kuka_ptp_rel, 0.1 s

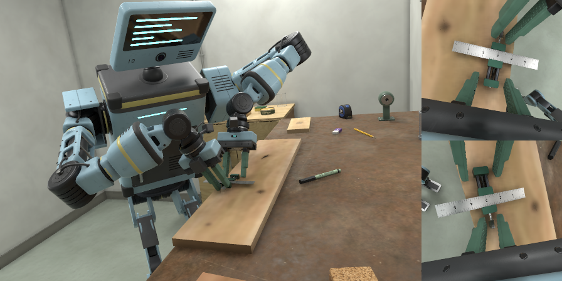R joints 95 15 -62 101 -106 87 -59, 481 51 39, 5 45 -89, 69 62 36, 19. L joints -26 137 49 136 -107 39 51, 425 119 37, 33 -37 -87, -74 -67 0, 44. Torso joints 392. Camera 1264 -264 370, -91 35 -24, 39 91 -14

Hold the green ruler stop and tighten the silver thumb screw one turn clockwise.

; hold
